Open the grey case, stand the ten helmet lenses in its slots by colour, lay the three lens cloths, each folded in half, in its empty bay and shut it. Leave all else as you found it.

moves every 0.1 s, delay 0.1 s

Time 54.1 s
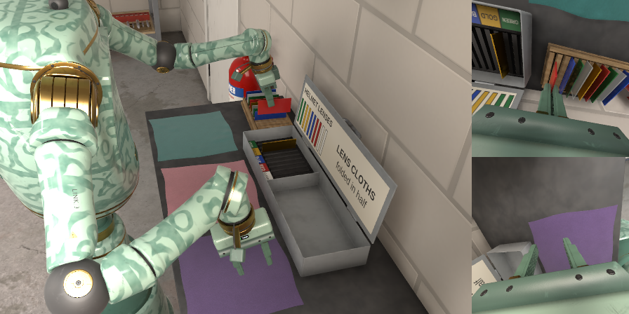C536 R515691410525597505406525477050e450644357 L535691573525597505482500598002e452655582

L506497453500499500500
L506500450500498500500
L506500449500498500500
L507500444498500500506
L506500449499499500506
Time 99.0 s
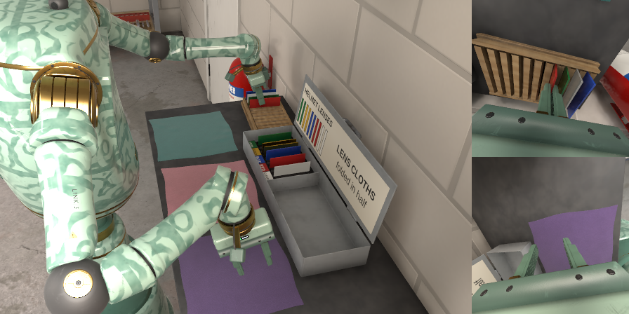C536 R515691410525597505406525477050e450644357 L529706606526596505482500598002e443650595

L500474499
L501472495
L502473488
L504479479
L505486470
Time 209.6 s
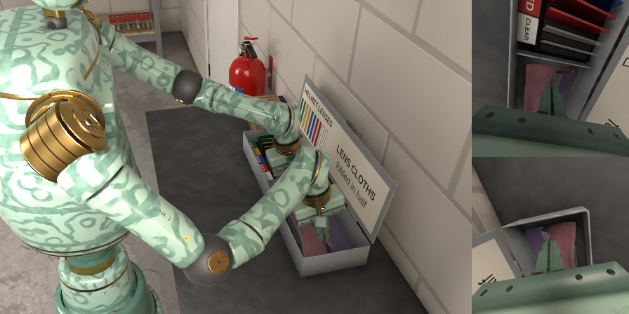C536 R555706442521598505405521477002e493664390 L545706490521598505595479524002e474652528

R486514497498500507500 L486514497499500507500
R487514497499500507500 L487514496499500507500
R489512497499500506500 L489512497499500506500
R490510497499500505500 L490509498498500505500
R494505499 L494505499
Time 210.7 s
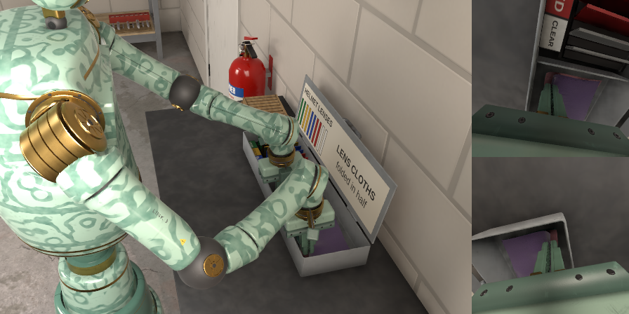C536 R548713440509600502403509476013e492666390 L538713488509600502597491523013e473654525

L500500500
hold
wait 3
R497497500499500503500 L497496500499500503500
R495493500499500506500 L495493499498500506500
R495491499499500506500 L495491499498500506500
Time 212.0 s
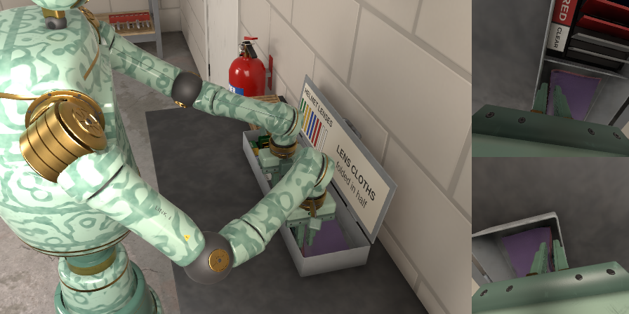C536 R545704440500600500403500476013e495663391 L536704487500600500597500524013e475651526

R498477499e505494498 L498477500500501499500
R496477499500500499500 L495478499
R494481499500500498500 L493481499501500498500
R493487498501500498500e503494487 L493486498
R495493499e502495490 L495493498
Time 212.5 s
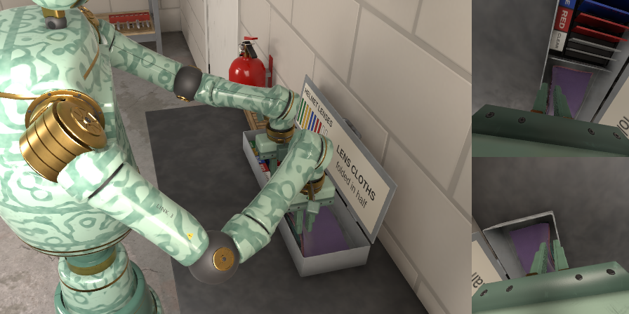C536 R543694439503600501403503476013e497659387 L533694487503600501597497524013e475649530

L498498500500500500500
R500500500500500500500
L500500500
hold
R500499501500500500487 L500498501500500499521
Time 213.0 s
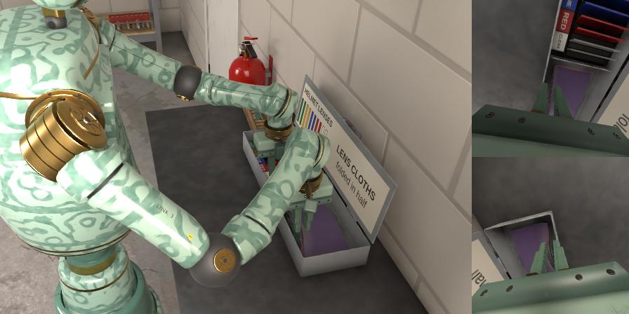C536 R543694439503600501403503476013e497659386 L533694487503600501597497524013e475649530

R502500506499500501500 L501490510501500497500
R505502511499500502500 L502481519502500494500
R506502513 L502476524502500493500
R506502513500500501500 L503476525502500493500
R505504514500500501500 L506477527502500493500
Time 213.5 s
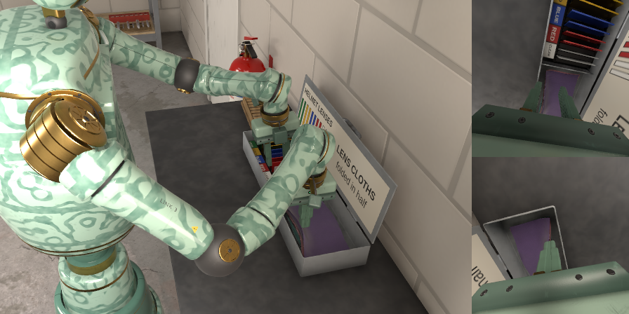C536 R546695444500600500403500476000e499658392 L534684496513599504596486524034e474647540

R504507515 L510477530502500493500
R503508516 L512476533502500493500
R503508516 L511476533502500492500
R504508516 L511476532502500492500
R504508516 L512476532502500492500
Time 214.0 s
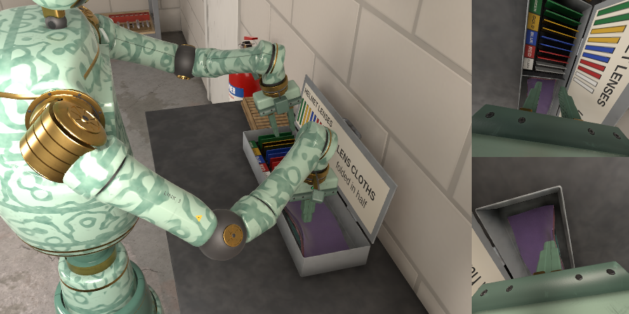C536 R548699453500600500403500476000e500657401 L540672513527596507593472523034e471642551

R503508515 L512476532502500492500
R503508514 L512477532502500492500
R502508510 L512482530502500494500
R501510504 L513487528501500495500
R500511501 L514490527501500495500
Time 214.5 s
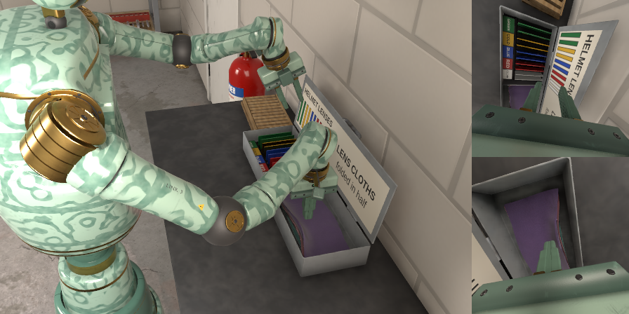C536 R550704459500600500403500476000e500657407 L547661530539592510589460522034e468638559

R500511501 L515491527501500495500
R500510502 L514491528501500495500
R500511501 L514490528501499495500
R500511501 L514490527502499495500
R499510501 L513490525502500495500
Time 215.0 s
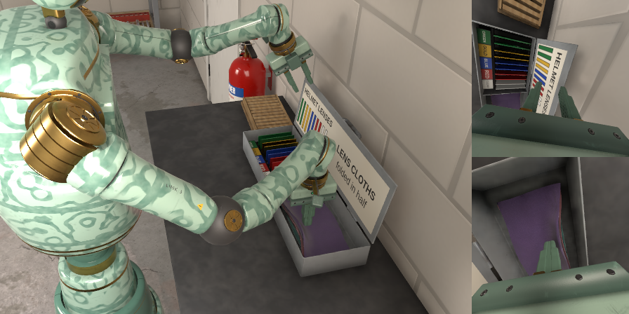C536 R550711460500600500403500476000e499658409 L555656545547588512585452521034e467636562

L508494515
R499501500 L502497505
R500500500 L500499500
R500500500499500500500
hold
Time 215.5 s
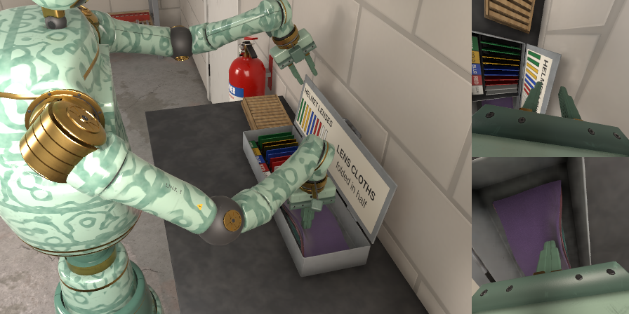C536 R550712460500600500403500476000e499658409 L557655549549586512584450521034e467635563

hold
R499499499
R497499499
R495500498
R494501498
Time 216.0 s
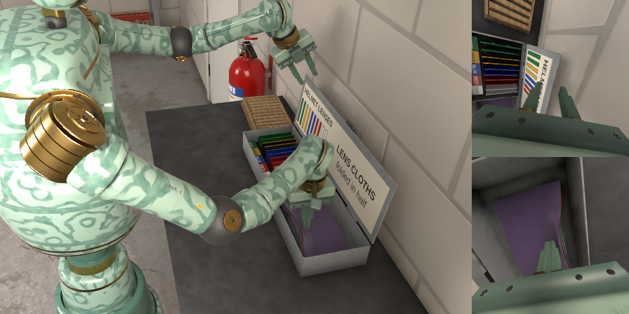C536 R549712459500600499403500476000e498658409 L557655549549586512584450521034e467635563

R494501498501499500500
R494501498
R495500498
R494500499
R494501499
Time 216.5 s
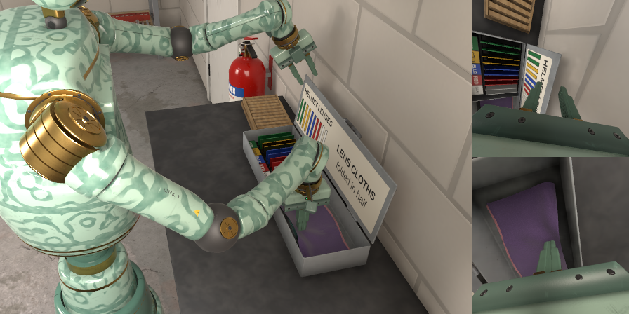C536 R546712459500600500403500476000e497660406 L557655549549586512584450521034e467635563

R494501499
R494500498
R494501498
R495503498
R495503499
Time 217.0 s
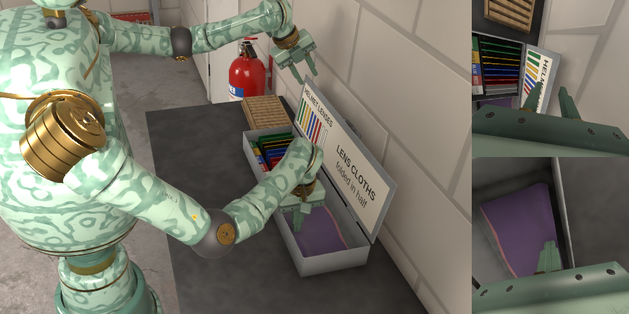C536 R543713458500600500403500475000e495662404 L557655549549586512584450521034e467635563

R496504499
R498505499
R499505500
R499504500
R499502500
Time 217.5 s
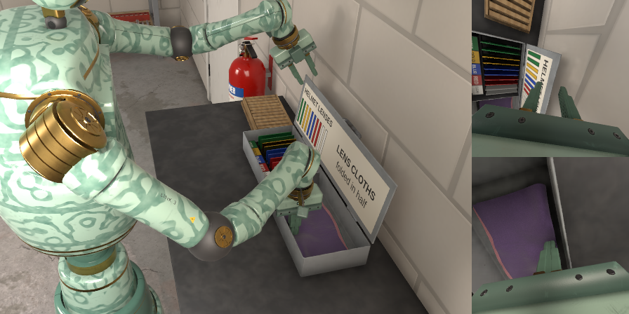C536 R542716458500600500403500475000e494663404 L557655549549586512584450521034e467635563

hold
hold
R500495500e498502501
R500489500
R499481500
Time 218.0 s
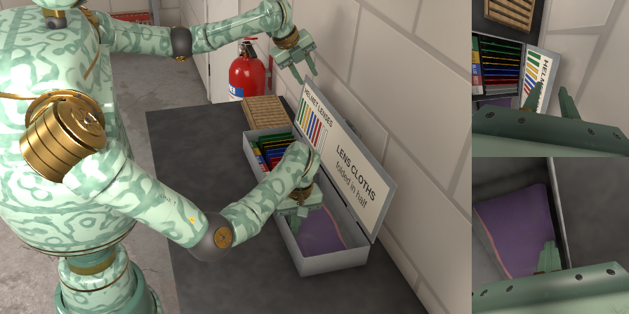C536 R542714458500600500403500476000e494664404 L557655549549586512584450521034e467635563

R500473500500501499500
R502468500501501497500
R505467501501501495500
R506473502501500494500
R505480501501500495500
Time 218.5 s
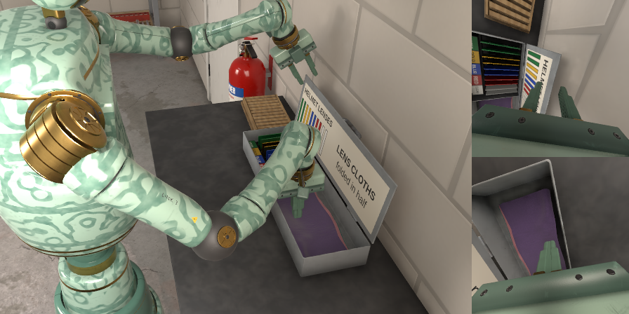C536 R543699458507600502403507477000e497661402 L557655549549586512584450521034e467635563

R503489500
hold
hold
hold
R499490507500500498536 L500501500
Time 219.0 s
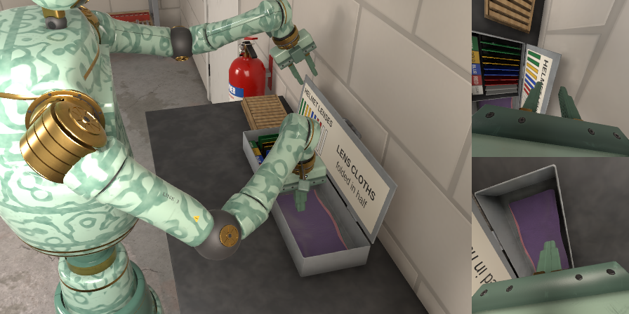C536 R544696458509600502403509477000e498660402 L557655549549586512584450521034e467635563

R500480514501500496500 L501503500
R501475518501500495500 L501504500
R501475517501500495500 L502504501499500500500
R501476517501500495500 L502503501
R501477517501500495500 L502503500500500500496
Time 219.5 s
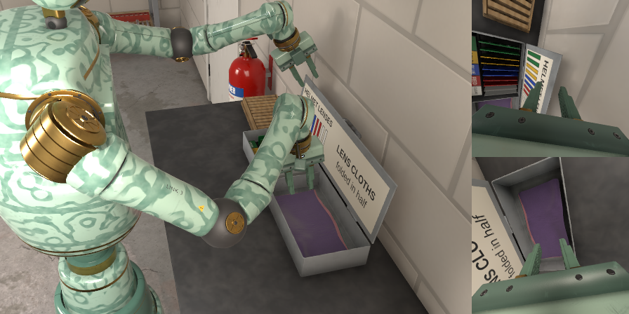C536 R545684467517598504404518477036e501656407 L558657549549587512584450521034e467636562

R501477519501499496500 L502505500
R501478522501499497500 L502506501
R501478524501500497500 L503506501
R500478524501500497500 L503506501
R500479523501500497500e502487522 L503506501
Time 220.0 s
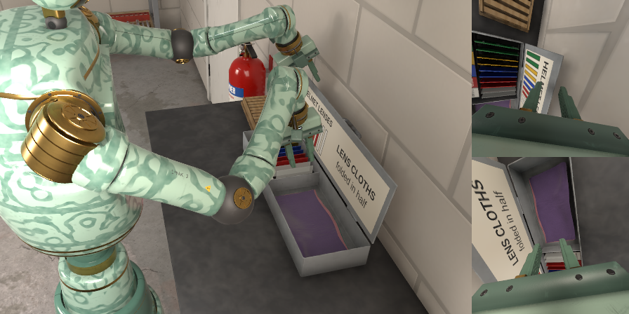C536 R546673479523597506406524476036e504648417 L560660550548587512584450521030e468637561

R500479523501500497500e501487523 L503505500
R500478523501500497500 L503505501
R501478523501500497500 L503506501
R501479524501500497500 L503506500
R500480522500500497500 L503506500
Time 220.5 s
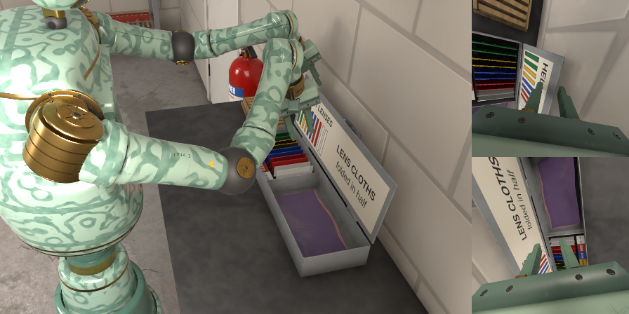C536 R547661491528596507407529477036e505640429 L562664550549587512584450521030e468637560

R499487513
R500495504
hold
hold
L497500500500500500497
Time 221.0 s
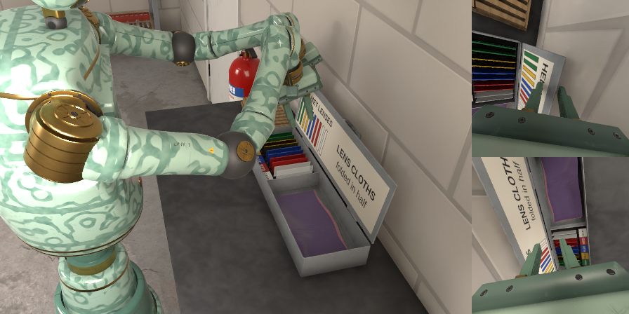C536 R547658495530595507408530477036e505637432 L563665550549587512584450521030e468638559

L494499500500500500495
L492499499
L491499498
L489499497500500499500
L488499497500500498500
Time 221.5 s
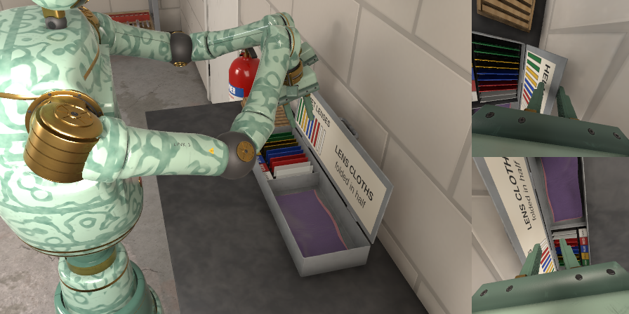C536 R547658495530595507408530477036e505637432 L559664550549586512584449521025e465639562

R499499500 L487500497500500498500
L486500496501500498496
L486501496501500498500
L485502496500500498500
L485503497500500498500e487510505
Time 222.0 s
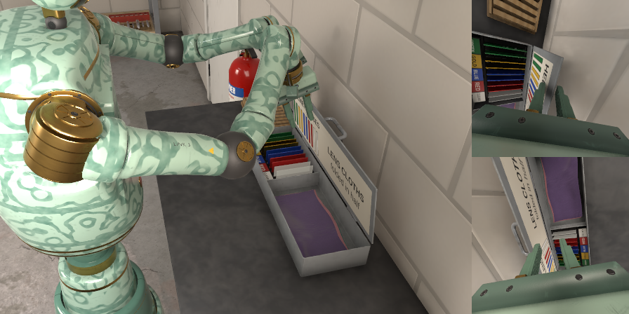C536 R547658495530595507408530477036e505637432 L551665548553584513581445520021e459643566

L485503497501500498497
L485504496501500498500
L485504496501500497500
L485505496
L486506496500500498497
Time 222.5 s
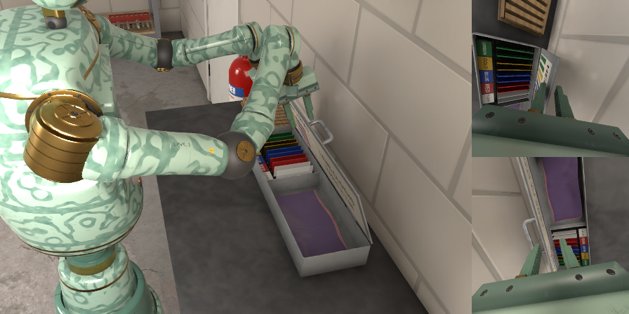C536 R547658495530595507408530477036e505637432 L543667546557581514579441520018e452647569

L486507496500500498500
L486507497501500497500
L488507497
L489506497501500498500
L491505498500500498500
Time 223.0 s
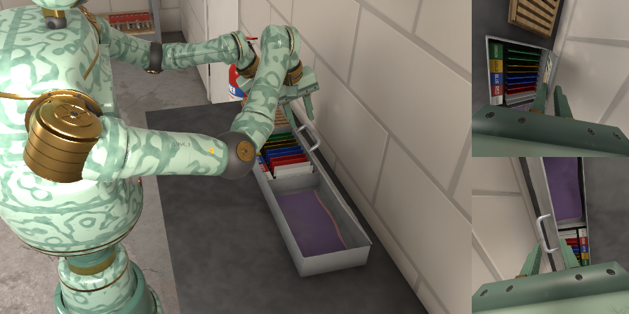C536 R547658495530595507408530477036e505637432 L536671544560578515576438519015e445650572

L492505498500500498497
L494504498
L495504499
L497502499
hold
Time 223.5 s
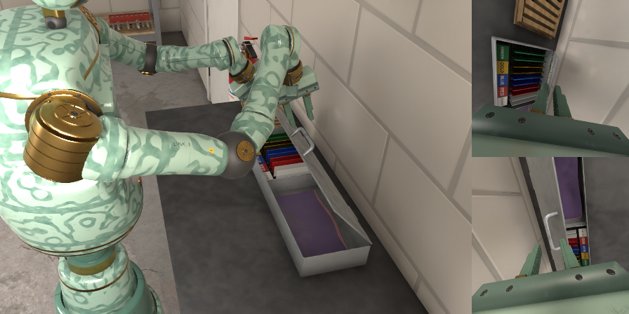C536 R547658495530595507408530477036e505637432 L533673543562577515575437519013e441652573

hold
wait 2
R502506500500500502489
R504512500500500505500 L500499500500500499500
R504515500499500507500
R504514500499500506500
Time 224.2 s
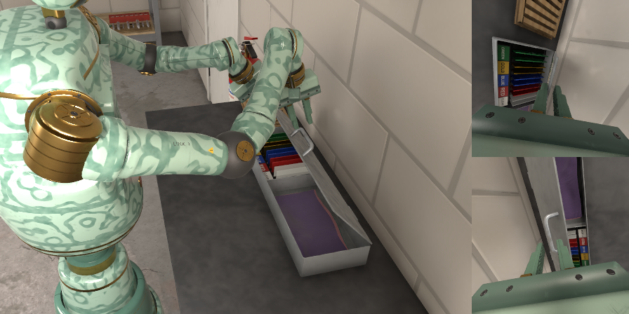C536 R548662495525597506406526477025e505636433 L533673543562577515575436519013e441652573

R503512500
R502511500500500501500
R502511500
R502511500
R502511500
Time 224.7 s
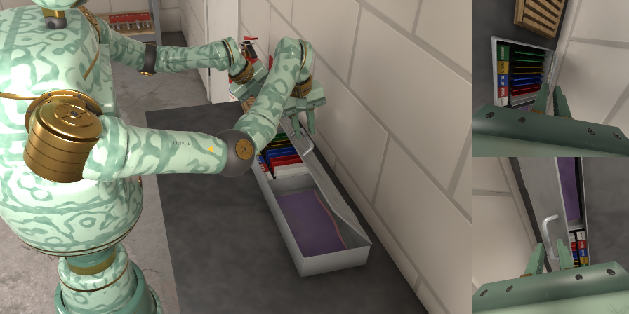C536 R550668495520598505405521477025e504637433 L533673543562577515575436519013e441652573

R502510500
R501506500
hold
hold
hold
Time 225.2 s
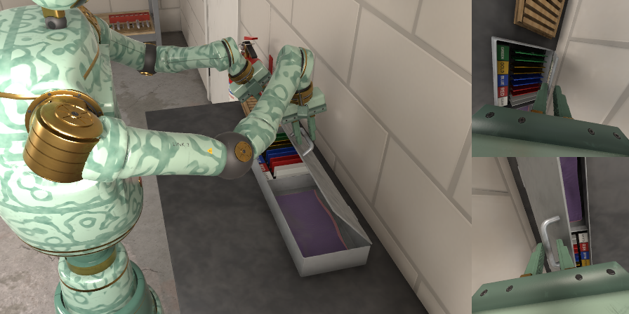C536 R550672495520598505405521477025e504638433 L533673543562577515575436519013e441652573

R499499500500500500495
hold
R500500500500500500495
R500500500
R500499500500500500495
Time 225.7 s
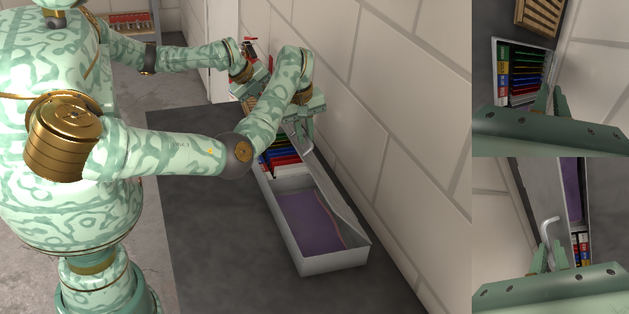C536 R550672495520598505405521477015e504638433 L533673543562577515575436519013e441652573

hold
R498499500500500500497
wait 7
L499499500
hold
hold
hold
L499499500
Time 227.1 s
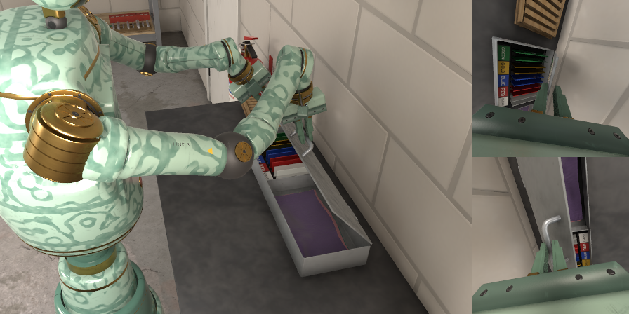C536 R550672495521598505405521477010e504638433 L533673543562577515575436519013e441652573

R499499500
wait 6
L499499500500500500515
hold
hold
hold
hold
L496495499
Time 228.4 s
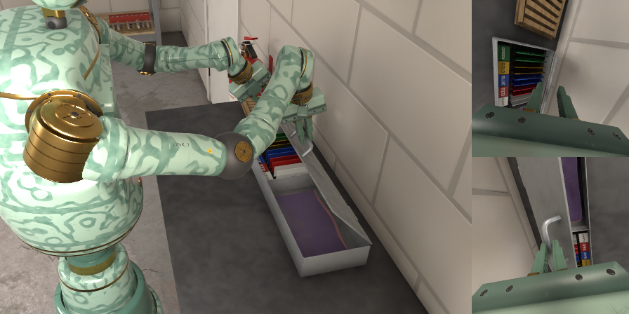C536 R550672495521598505405521477010e504638433 L533673543562577515575436519028e441652573

L492488498
L488482497
L484480496501500500532
L479483497
L477487499
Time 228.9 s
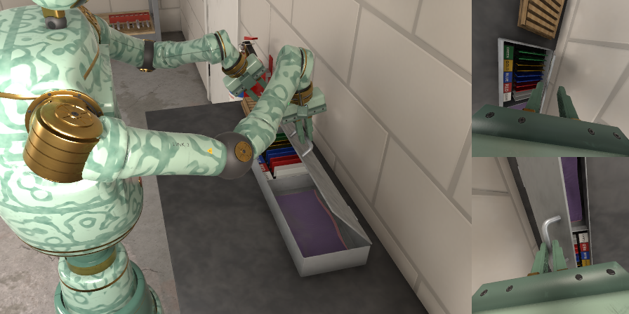C536 R550672495521598505405521477010e504638433 L527666542562577515574436518057e439649576

L484493500
hold
L499500500
hold
R499499500 L499500500500500501540
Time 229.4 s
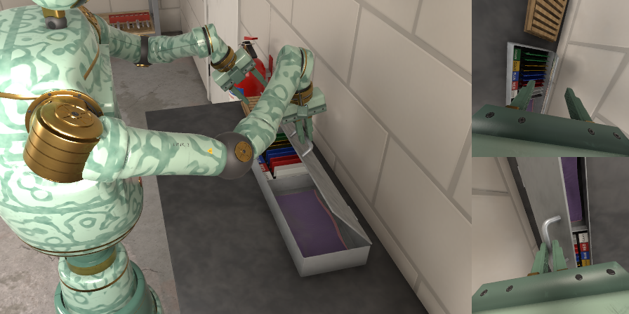C536 R550672495520598505405521477010e504638433 L521663542562577515575436518060e437648578

R497500500 L493500502499500502540
R495501500500499500500 L487501505499500503540
R492503499 L483501507499500504511
R489505498 L482501507499500505500
R487508498 L483501507499500505500
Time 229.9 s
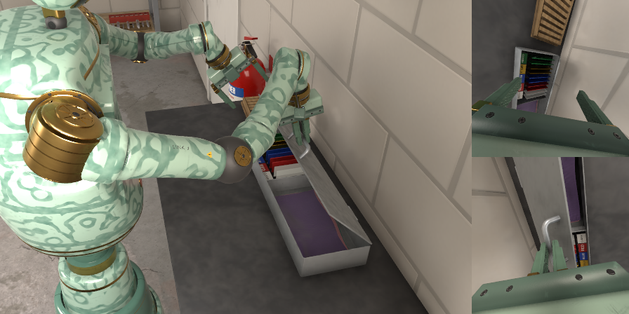C536 R547674494521598506405521477010e503641431 L515664544557581514578441519109e433645581

R486510498 L483501506498500504500
R486511498 L483501506498500504500
R486512498 L483501507499500505500
R487514498 L483501507499500505500
R487514498 L484501506499500504500
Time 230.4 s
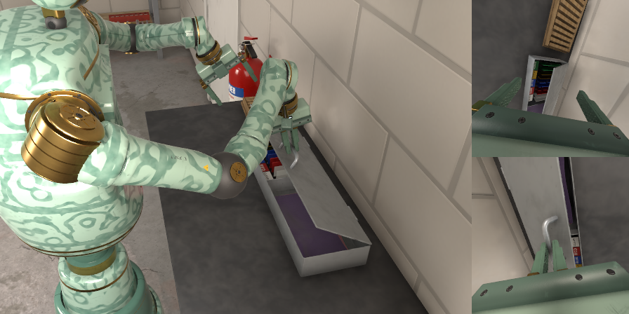C536 R540680493521598506405521477010e500648428 L506665548551585512583448521109e426640586

R488514498 L489501504499500503500
R489515498
R490516499
R491516499
R493515499 L500500501
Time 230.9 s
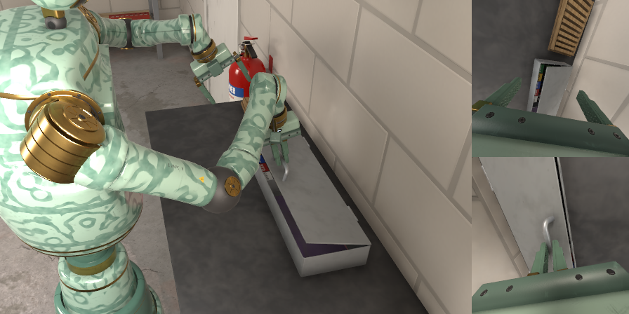C536 R535688491521598505405521477010e497654425 L503665548548587511584450521109e424638587

R494514499
R495512500
R496509500
R498506500
R498504500
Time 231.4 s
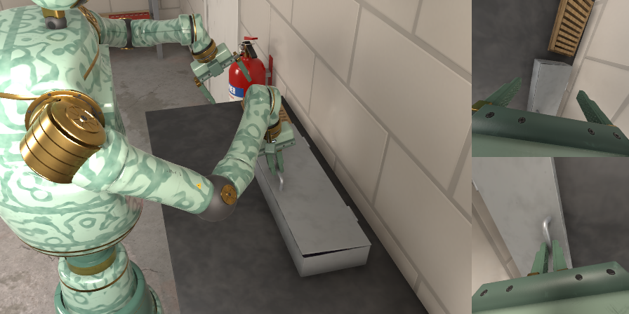C536 R533695491520598505405521476010e495657423 L503665549548587511584450521109e424638587

R499502500
hold
hold
R500500501
R499502501
R499504501
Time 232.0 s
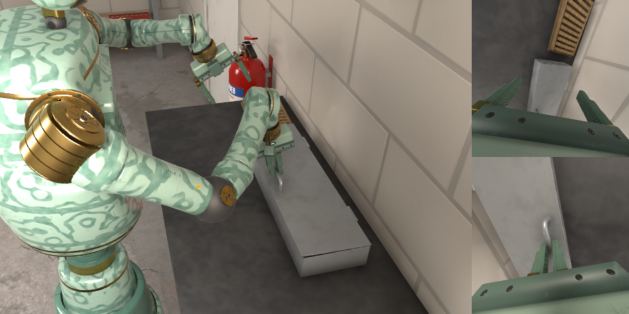C536 R532696491520598505405521476010e495657423 L503665549548587511584450521109e424638587

R499505501 L500500500
R499504501
R500500500
R500500501
hold
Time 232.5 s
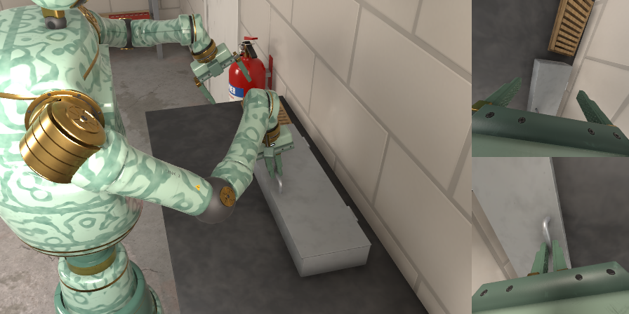C536 R532697491520598505405521476010e495658423 L503665549548587511584450521109e424638587

hold
hold
hold
R500500500
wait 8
R500500500500500500524
hold
hold
hold
hold
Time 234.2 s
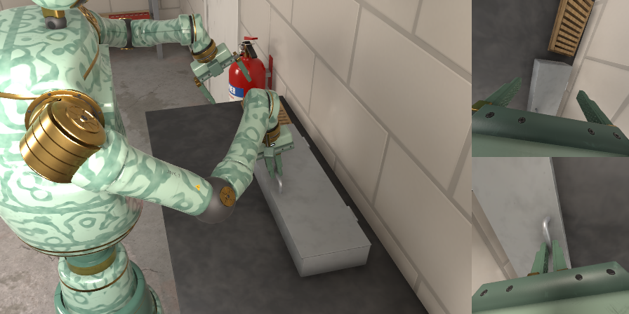C536 R532697491520598505405521476030e495658423 L503665549548587511584450521109e424638587

hold
R499496500
R498491500
R496483500
R494475499
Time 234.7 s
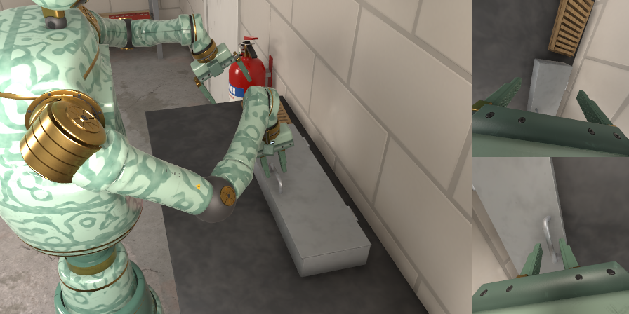C536 R531693491520598505405521476034e495657423 L503665549548587511584450521109e424638587

R491470495500501499540
R489470490501501495540e505499491
R488474482502500492540e512495477
R489479475502500492536e520488466
R490483471501500494500e523482462
